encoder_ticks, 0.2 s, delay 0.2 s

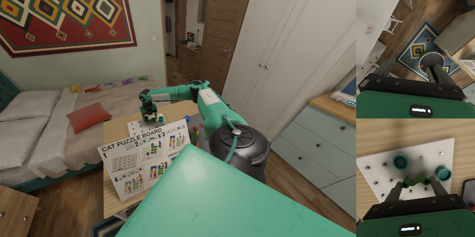R joints 73 55 -90 69 -94 72 -135, 657 -492 67, 1 1 -100, -51 -86 -1, 77. L joints 141 67 -125 99 110 -100 28, 519 460 447, 0 0 -100, 0 -100 0, 110. Torso joints 737. Base. Head -55 43. Camera 103 -68 697, 42 -60 -68, -82 -57 0
2874,2673,1023,2835,979,2872,513,77,3656,2815,623,3178,3297,909,2364,110,737,0,0,2048,1421,2538

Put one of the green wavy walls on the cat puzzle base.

2869,2670,1023,2830,978,2867,511,67,3656,2815,623,3178,3297,909,2364,110,737,0,0,2048,1422,2538
